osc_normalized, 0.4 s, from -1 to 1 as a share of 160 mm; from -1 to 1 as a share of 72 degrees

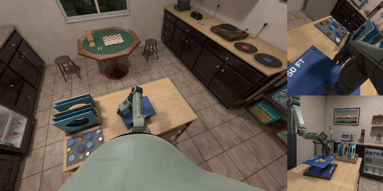R 568 76 101, 2 1 -100, -30 96 0, 63, tips 20 14 149, 30 97 150, 8 96 149, -14 51 68. Base. Camera 103 -11 972, 59 -9 -81, -15 -99 0

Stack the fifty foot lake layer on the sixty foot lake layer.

[0.276, 0.012, 0.001, 0.000, 0.002, -0.330, 0.16, 0.000, 0.000, 0.000, 0.000, 0.000, 0.000, 0.000, 0.000, 0.000, 0.000, 0.000, 0.000, 0.000, 0.000, 0.000]
